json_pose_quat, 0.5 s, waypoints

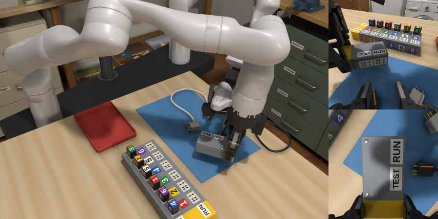R 648 -84 71, -8 -3 -100, -43 90 0, 49. L 552 -17 75, 16 -84 -52, -98 -20 2, 37. Camera 920 -578 653, -56 52 -65, 68 73 0
{"right": {"position": [0.648, -0.084, 0.071], "rotation": [0.042, 0.220, -0.974, 0.008], "gripper": 0.049}, "left": {"position": [0.552, -0.017, 0.075], "rotation": [0.314, 0.678, -0.549, 0.373], "gripper": 0.037}}

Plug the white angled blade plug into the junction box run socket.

{"right": {"position": [0.622, -0.144, 0.109], "rotation": [0.045, 0.033, -0.998, 0.004], "gripper": 0.040}, "left": {"position": [0.511, -0.029, 0.070], "rotation": [0.443, 0.488, -0.687, 0.305]}}
